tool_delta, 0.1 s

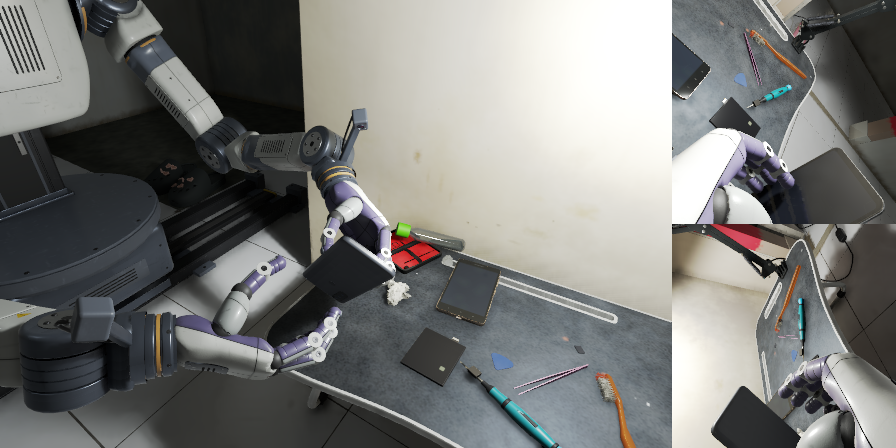R -39 295 327, 62 -15 77, 72 52 -47, 68, tips 15 5 125, 21 89 126, 4 88 125, -12 89 122, -27 89 109. L 16 313 408, -32 15 -93, -85 -49 21, 49, tips 17 -15 125, 21 -71 124, 3 -87 126, -13 -86 122, -27 -78 109. Camera 692, 0 53 85, 100 0 0

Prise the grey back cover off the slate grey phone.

R496499522500502500500t500500500i500500500m500499500r500499500l500502500 L505508497489517497485t500486498m501510499r500503500
